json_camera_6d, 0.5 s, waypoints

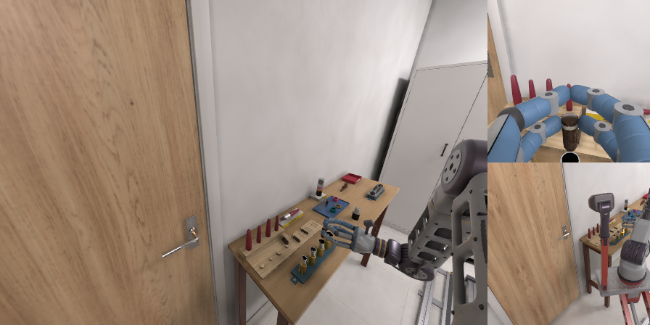R 331 259 650, -78 -18 59, 62 -27 74, 0, tips 18 -5 146, 18 8 146, -18 16 146, -18 -15 146. Base. Camera 617, 0 -94 -34
{"arm": {"position": [0.331, 0.259, 0.650], "rotation": [-0.023, -0.945, -0.326, 0.620, -0.269, 0.737], "gripper": 0.000, "thumb": [0.018, -0.005, 0.146], "index": [0.018, 0.008, 0.146], "middle": [-0.018, 0.016, 0.146], "ring": [-0.018, -0.015, 0.146]}, "base": [0.000, 0.000, 0.000]}

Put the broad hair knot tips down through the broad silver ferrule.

{"arm": {"position": [0.331, 0.267, 0.652], "rotation": [-0.020, -0.945, -0.325, 0.615, -0.268, 0.741], "gripper": 0.000, "thumb": [0.018, -0.002, 0.144], "index": [0.018, 0.003, 0.144], "middle": [-0.018, 0.012, 0.145], "ring": [-0.018, -0.010, 0.145]}, "base": [0.000, 0.000, 0.000]}
